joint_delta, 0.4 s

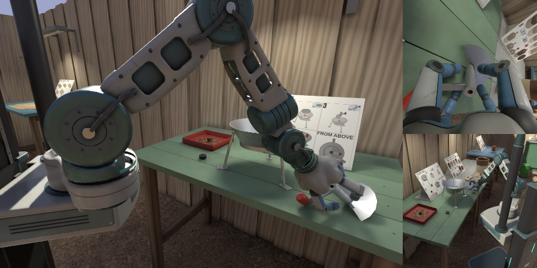R joints 59 -65 44 109 2 -22 72, 711 -91 54, 76 5 -65, 29 -92 27, 54, tips 0 -36 157, 36 0 158, 0 36 158, -36 0 157. Torso joints 546. Base. Camera 243 -495 373, 20 94 -29, 98 -21 -1

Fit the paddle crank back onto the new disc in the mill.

R500500500500501499500477t500511500i488500500m500488500r511500500 B500500500
